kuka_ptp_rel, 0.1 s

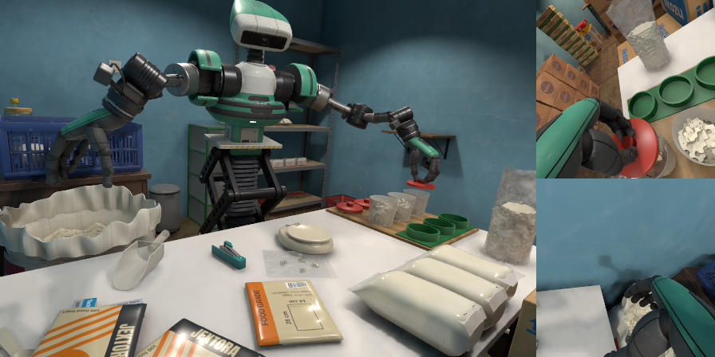R joints 82 53 -69 53 41 -102 119, 554 -589 932, 15 -9 -98, -53 -85 -1, 85, tips 15 -3 124, 21 97 126, 4 97 126, -13 98 122, -27 94 107. L joints 44 65 -40 100 43 -69 51, 559 382 881, -1 -1 -100, -93 -36 1, 13, tips 15 -34 124, 24 -60 125, 6 -63 125, -10 -42 56, -22 -42 51. Torso joints 245. Base. Camera 1207 -572 1083, -85 49 -22, 48 87 7

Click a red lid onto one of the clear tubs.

R: GRIP(85.0)
L: PTP_REL {A1 -1.72, A2 1.35, A3 1.05, A4 -0.25, A5 2.84, A6 2.78, A7 -0.15}
L: GRIP(0.0)
